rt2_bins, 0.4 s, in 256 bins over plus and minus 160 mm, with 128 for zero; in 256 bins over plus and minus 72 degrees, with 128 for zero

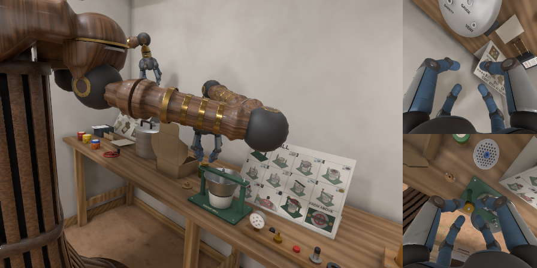R 521 -195 972, 0 0 -100, 0 -100 0, 43, tips 0 -31 179, 31 0 179, 0 31 179, -32 1 178. L 607 546 1229, 29 17 -94, -93 -17 -32, 69, tips 0 45 179, 45 0 179, 0 -44 179, -44 0 178. Base. Camera -72 -902 1304, 60 76 -25, 80 -60 8

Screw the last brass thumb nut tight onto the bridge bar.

0 187 147 157 129 128 136 200 128 128 128 128 128 128 128 128 128 128 128 128 128 128 128 128 128 128 165 128 128 128 128 128 128 128 128 128 128 128 128 128 128 128
